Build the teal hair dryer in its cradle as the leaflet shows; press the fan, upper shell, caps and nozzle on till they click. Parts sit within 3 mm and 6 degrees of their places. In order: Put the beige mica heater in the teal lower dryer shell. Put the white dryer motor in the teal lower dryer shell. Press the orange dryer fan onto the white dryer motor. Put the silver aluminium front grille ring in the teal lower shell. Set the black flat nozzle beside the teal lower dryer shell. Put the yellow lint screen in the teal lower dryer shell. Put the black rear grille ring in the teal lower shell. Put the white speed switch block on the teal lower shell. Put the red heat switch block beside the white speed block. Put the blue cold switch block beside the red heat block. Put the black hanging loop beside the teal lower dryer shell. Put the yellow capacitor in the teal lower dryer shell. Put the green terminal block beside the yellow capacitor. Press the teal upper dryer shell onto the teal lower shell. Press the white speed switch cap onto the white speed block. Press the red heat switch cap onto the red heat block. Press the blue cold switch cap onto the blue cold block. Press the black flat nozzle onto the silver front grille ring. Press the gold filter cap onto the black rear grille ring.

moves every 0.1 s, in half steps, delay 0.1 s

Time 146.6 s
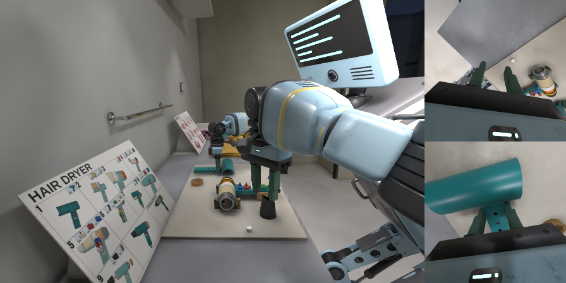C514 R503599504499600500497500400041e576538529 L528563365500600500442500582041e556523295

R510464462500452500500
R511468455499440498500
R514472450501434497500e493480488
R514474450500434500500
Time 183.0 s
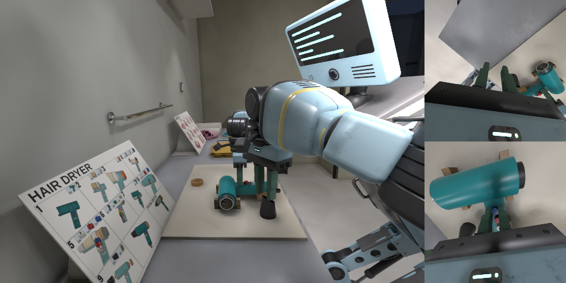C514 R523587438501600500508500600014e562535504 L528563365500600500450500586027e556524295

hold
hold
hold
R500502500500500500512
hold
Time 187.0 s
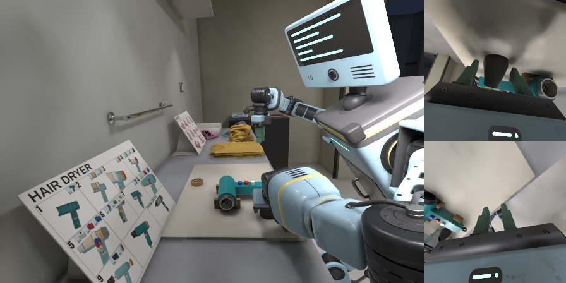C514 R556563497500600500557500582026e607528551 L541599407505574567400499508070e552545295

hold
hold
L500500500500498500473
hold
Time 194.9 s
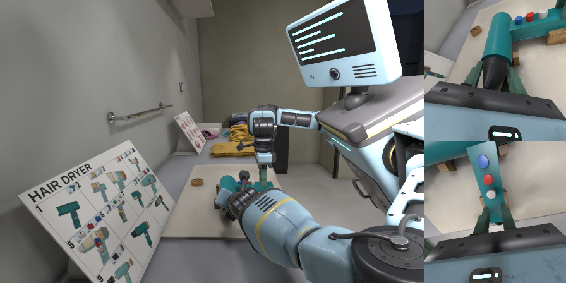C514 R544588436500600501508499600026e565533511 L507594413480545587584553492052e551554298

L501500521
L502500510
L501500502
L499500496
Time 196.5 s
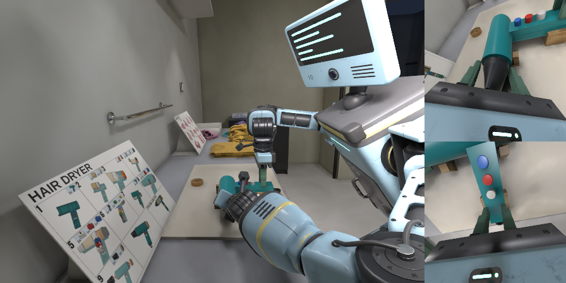C514 R544588436501600500507500600026e565533511 L506593412481543588585553492068e552556296

hold
hold
hold
R497492503 L506490500
R488482507499498503540 L515478499
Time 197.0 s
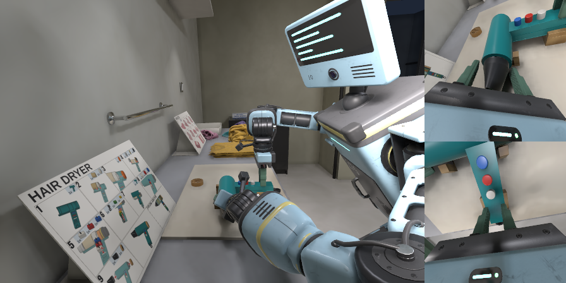C514 R544588437501600500507500600026e565533511 L507593412481543588585553492068e552557296

R468472516495492510540 L525462497
R445472529494488517540 L533448496
R419478545490482525532 L539438496497500499500e511454483
R401486554488478530500 L541434489493500498500
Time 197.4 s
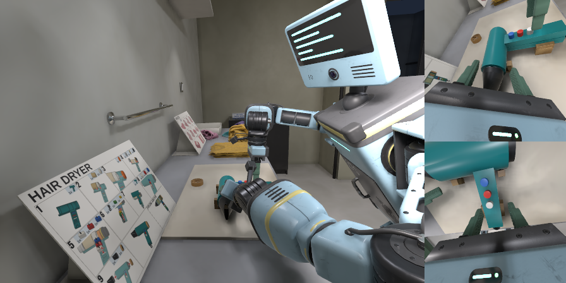C514 R535582441491600496500504600062e567532514 L512584412481543588585553492068e554552294

R392492559489476534500 L538438477484502497500
R390494560492476535500 L532446460473502495500
R390500560492478537500e524520536 L525456440457502493500
R392510559492478537500 L521462424445502489500
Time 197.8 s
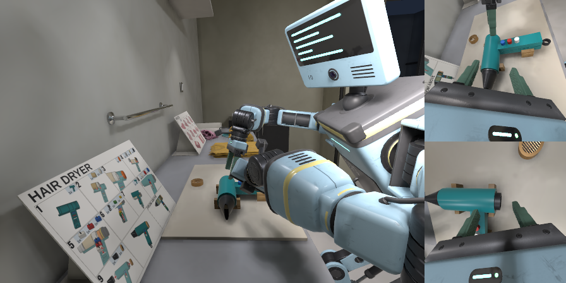C514 R511581454469594485481510598072e572536524 L520571405483557580586549484068e558542289

R394522559494478536500 L517470415439502486500
R399534556496480536500 L516476411438502487500
R407542549498482535500 L517482408436502488500e492448518
R420542542498486530500 L517484408435502486500
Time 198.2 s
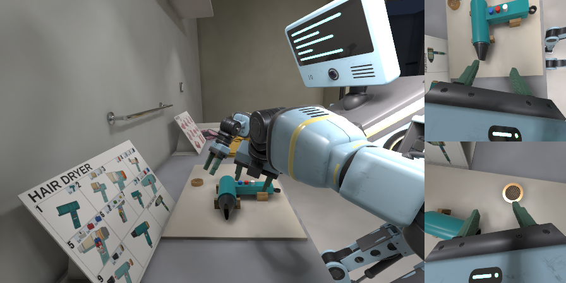C514 R489586467449582475464506593072e576543530 L524565386489587548589529466068e559532289

R443532532499490522500 L517488413439502486500
R463520520499494515500 L515494424446504488500
R481510507 L511498443460502491500
L506498464475502495500
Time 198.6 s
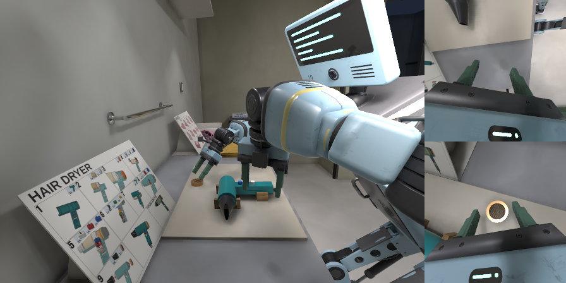C514 R478592473439574471457501590072e577550530 L527562369498600508590506457068e557523293

L504500482486502497500
L502502495495500498500
L500502500
hold
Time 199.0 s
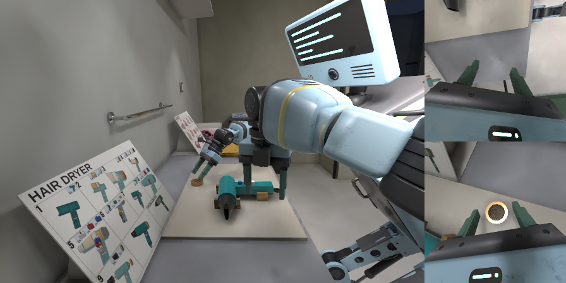C514 R477592473439574471457501590072e577551530 L528562365500600500590500457068e556522295

hold
hold
R499508498
R501518497
R502528499
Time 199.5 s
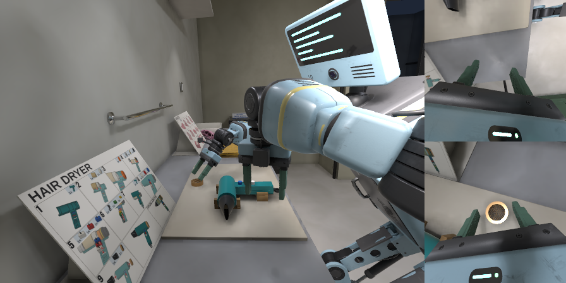C514 R477593473439574470457501590072e577551530 L528562365500600500590500457068e556522295

R502532499500498500500
R500528500
R500518500
R500510500
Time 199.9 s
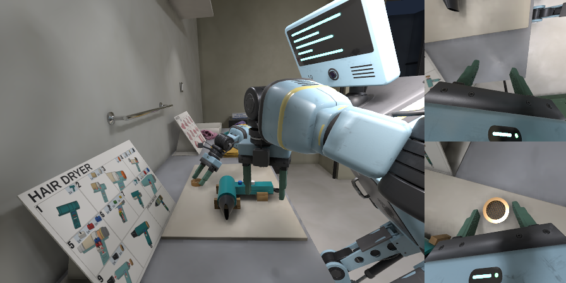C514 R478599473439574470456501590072e577554529 L527562365500600500590500457068e556522295

hold
hold
R500498500500500500472
hold
hold
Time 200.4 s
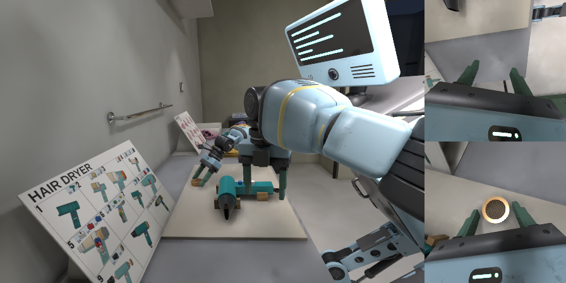C514 R478600473439574470456501590071e577555529 L527562365500600500590500457068e556522295

hold
hold
hold
R503490501497502499500
R504480499494506496500
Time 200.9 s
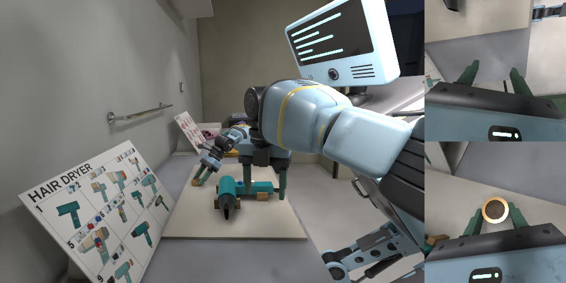C514 R478600473439574470456501590054e577554529 L527562365500600500590500457068e556522295

R511470496485514488500
R518466491475520479500
R526466488464530471500
R533470486456538463500
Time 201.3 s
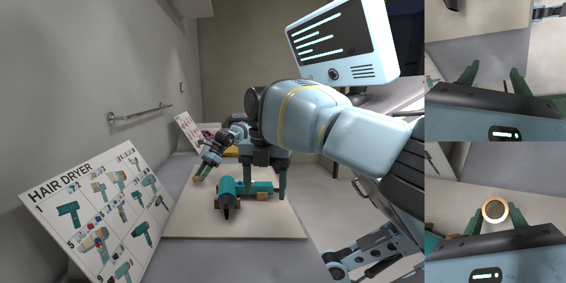C514 R480594472443575467466514593054e577552530 L527562365500600500590500457068e556522295

R537472484454544457500e502486506
R537474484456544457500 L501500502500502500460
R539476484457544454500 L504500516500508500460
R539478484459546451500 L506500534500516500466
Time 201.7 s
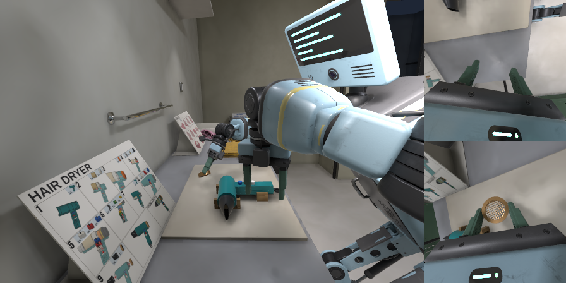C514 R488587468454578458505549587054e579550532 L528562365500600500590500457060e556522295

R537480484462546450500 L512504562500530500500e470480541
R537480484464546449500 L519506585500542500500
R538482486466544449500 L521510603500550500500
R538482486467544446500 L522514611500554500500
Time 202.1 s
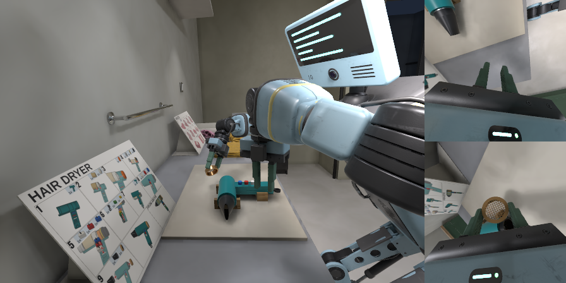C514 R496583465468579448552560560054e579549533 L530563378500600500579500439026e549519304

R537484484471546445500e504490505 L523520615500556500500e451490597
R537486484473544444500e504488505 L525526614502556499500e457494603
R539486484475544443500 L525532612502554499500e462504606
R535492485477542443500 L522536611502554499500e467514608
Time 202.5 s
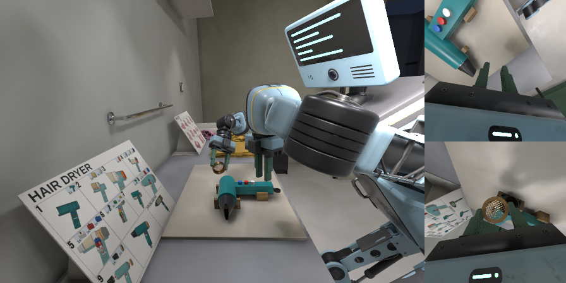C514 R504579461481577439588540524054e580547534 L536567402500600499547499412026e538517326

R529508487482534451500 L523540609502554499500e474520610
R524526491488526462500 L521544603501550502500e482522602
R517548494493516475500 L517552587501542502500
R508558497496508489500 L514554567502532499500
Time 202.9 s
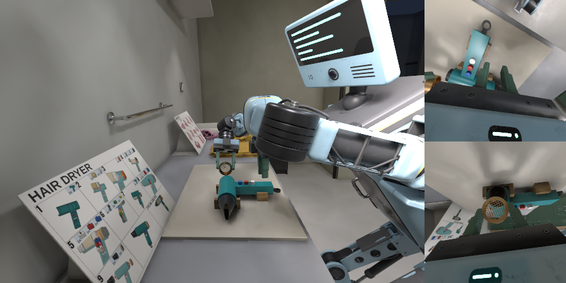C514 R511581459492573432600507496054e581548535 L541576426500600499509499400026e533521350

R502550499 L508552540502520499500
R500534500 L503544520503510501500
R500516500 L500532506
L500522500500500500500
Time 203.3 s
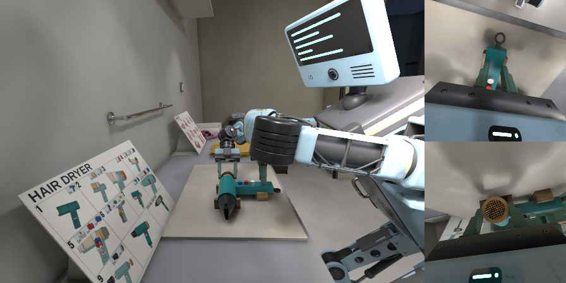C514 R512591458494572431600501492054e582554535 L543587436500600500492500400026e532527360

L500514500
L500514500
R498502501 L500516500
hold
hold
